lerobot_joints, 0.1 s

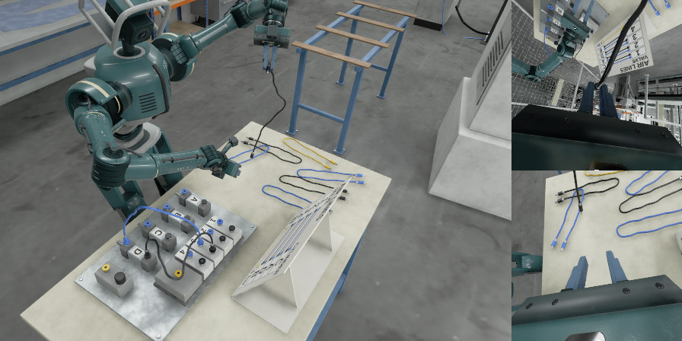R joints 97 42 -113 109 112 -33 -34, 439 -34 145, 7 66 -74, 100 -9 1, 35. L joints 126 44 -92 86 135 -69 157, 491 96 501, 24 -71 -66, 94 33 -1, 11. Torso joints 450. Base. Camera 877 -943 1038, -27 70 -66, 91 41 6
{"right_j1.pos": 96.9, "right_j2.pos": 42.2, "right_j3.pos": -112.8, "right_j4.pos": 109.0, "right_j5.pos": 111.7, "right_j6.pos": -32.8, "right_j7.pos": -33.8, "right_grip.pos": 32, "left_j1.pos": 125.6, "left_j2.pos": 44.1, "left_j3.pos": -92.4, "left_j4.pos": 86.4, "left_j5.pos": 134.7, "left_j6.pos": -68.6, "left_j7.pos": 157.3, "left_grip.pos": 10, "t1.pos": 450.2, "forward.pos": 0.0, "left.pos": 0.0, "turn_left.pos": 0.0}

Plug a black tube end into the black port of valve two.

{"right_j1.pos": 96.9, "right_j2.pos": 45.1, "right_j3.pos": -111.7, "right_j4.pos": 109.7, "right_j5.pos": 112.9, "right_j6.pos": -34.8, "right_j7.pos": -36.0, "right_grip.pos": 32, "left_j1.pos": 126.4, "left_j2.pos": 39.4, "left_j3.pos": -93.5, "left_j4.pos": 84.0, "left_j5.pos": 132.7, "left_j6.pos": -68.1, "left_j7.pos": 160.8, "left_grip.pos": 0, "t1.pos": 450.2, "forward.pos": 0.0, "left.pos": 0.0, "turn_left.pos": 0.0}
